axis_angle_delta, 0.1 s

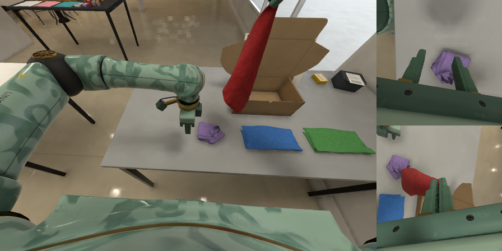R 534 -170 503, 30 50 -82, 80 33 49, 3. L 409 19 163, 0 -1 -100, 100 0 0, 46. Base. Head 3 56. Camera 132 5 577, 56 3 -83, 5 -100 0

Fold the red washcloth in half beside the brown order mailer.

right position: 0.0 -0.1 0.0; rotation: 0.79 -0.60 -0.12 0.2; gripper: 0.0
left position: 0.0 -0.1 0.0; rotation: 1.00 -0.03 -0.06 0.1
